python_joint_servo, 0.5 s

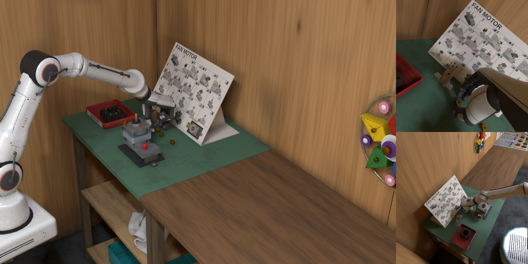R joints -5 27 92 -14 25 5, 776 69 27, 4 0 -100, 100 0 4, 27, tips 22 42 177, 33 90 178, 9 90 178, -14 57 94, -30 55 84. Torso joints 366. Camera -601 -1577 1217, 61 62 -49, 72 -69 2
arm.servo_j([-0.083, 0.477, 1.612, -0.249, 0.429, 0.084])
arm.gripper.move(0.027)
arm.move_thumb(0.022, 0.042, 0.177)
arm.move_index(0.033, 0.090, 0.178)
arm.move_middle(0.009, 0.090, 0.178)
arm.move_ring(-0.014, 0.057, 0.094)
arm.move_little(-0.030, 0.055, 0.084)
torso.move(0.366)

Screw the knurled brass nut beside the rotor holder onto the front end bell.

arm.servo_j([-0.083, 0.485, 1.619, -0.249, 0.413, 0.095])
arm.gripper.move(0.000)
arm.move_thumb(0.022, 0.050, 0.177)
arm.move_index(0.033, 0.081, 0.178)
arm.move_middle(0.009, 0.080, 0.178)
arm.move_little(-0.030, 0.056, 0.084)
